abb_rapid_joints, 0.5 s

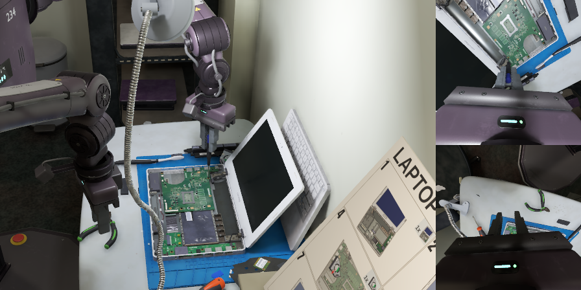R joints 115 43 -120 128 -69 7 -48, 365 -161 150, 0 0 -100, -64 77 0, 26. L joints 101 36 -114 94 -72 7 34, 503 179 117, 0 0 -100, -92 40 0, 11. Torso joints 559. Base. Camera 718 -893 916, -14 79 -59, 98 21 4
T_ROB_R: MoveAbsJ [115.2,42.7,-120.1,127.8,-69.3,6.9,-48.5], vmax, fine, tool0;
T_ROB_R: g_MoveTo 26.5;
T_ROB_L: MoveAbsJ [100.8,36.2,-113.5,94.1,-72.3,7.3,33.5], vmax, fine, tool0;
T_ROB_L: g_MoveTo 10.5;
Set_torso [558.8];
Set_base [0.0,0.0,0.0];

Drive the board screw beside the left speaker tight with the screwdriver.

T_ROB_R: MoveAbsJ [115.1,42.6,-120.1,127.6,-69.3,6.9,-48.5], vmax, fine, tool0;
T_ROB_L: MoveAbsJ [105.6,34.6,-121.3,95.3,-66.2,10.5,-25.6], vmax, fine, tool0;
T_ROB_L: g_MoveTo 0.0;
Set_base [0.1,0.0,0.0];
